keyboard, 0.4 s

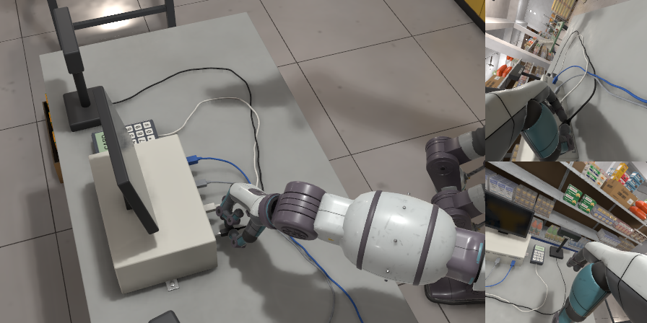R 40 784 1143, 0 100 0, -100 0 9, 119, tips 21 -14 152, 30 130 154, 6 130 155. L -41 1104 753, -49 86 -13, 38 8 -92, 0, tips 25 -44 133, 27 -72 136, 9 -56 78. Camera 1152, -1 76 65, 100 1 0

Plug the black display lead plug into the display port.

L> a8 s3 i2 l1
